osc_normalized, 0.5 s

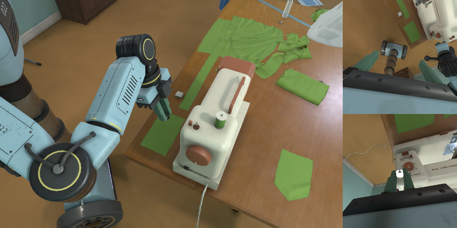R 446 -300 301, 22 -23 -95, 71 70 -1, 18. L 420 -35 560, 0 0 -100, 0 -100 0, 110. Camera 343 -701 834, 18 58 -79, 95 -32 -2

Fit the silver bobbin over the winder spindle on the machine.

[0.369, -0.338, 0.309, 0.000, 0.000, 0.000, 1.00, 0.000, 0.000, 0.000, 0.000, 0.000, 0.000, -1.00]
